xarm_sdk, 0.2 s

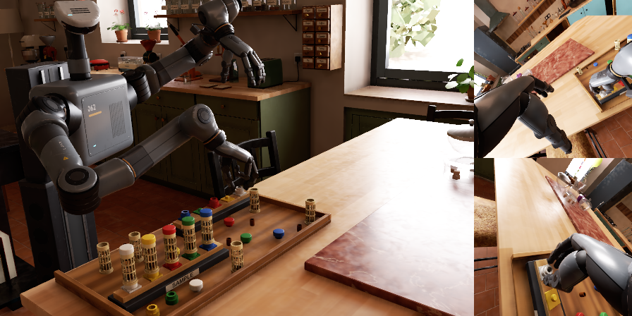R 561 -15 72, 0 0 -100, 90 43 0, 23, tips 17 26 124, 25 66 125, 6 66 125, -13 42 59. L 504 161 334, 0 0 -100, -97 26 0, 96, tips 17 13 122, 29 -106 123, 6 -107 125, -18 -107 121. Camera 1048 -1196 549, -37 88 -30, 93 37 -4
right.set_servo_cartesian([561.4, -15.3, 71.9, -179.9, 0.0, 115.6])
right.set_gripper_position(206)
right.move_thumb(16.6, 26.3, 123.9)
right.move_index(25.3, 66.1, 124.7)
right.move_middle(5.6, 65.9, 124.9)
right.move_ring(-13.4, 42.0, 59.3)
left.set_servo_cartesian([504.1, 161.3, 334.2, -180.0, 0.1, -104.8])
left.set_gripper_position(850)
left.move_thumb(16.9, 12.6, 122.0)
left.move_index(29.1, -106.0, 123.5)
left.move_middle(5.6, -106.9, 124.6)
left.move_ring(-18.0, -107.0, 121.0)

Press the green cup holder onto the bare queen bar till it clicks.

right.set_servo_cartesian([564.6, -43.6, 93.0, -179.9, 0.0, 115.8])
right.set_gripper_position(263)
right.move_thumb(16.6, 23.6, 123.8)
right.move_index(25.9, 69.3, 124.7)
right.move_middle(5.6, 70.1, 125.0)
right.move_ring(-13.4, 40.9, 64.5)
left.set_servo_cartesian([503.9, 161.1, 334.4, -180.0, 0.1, -104.8])
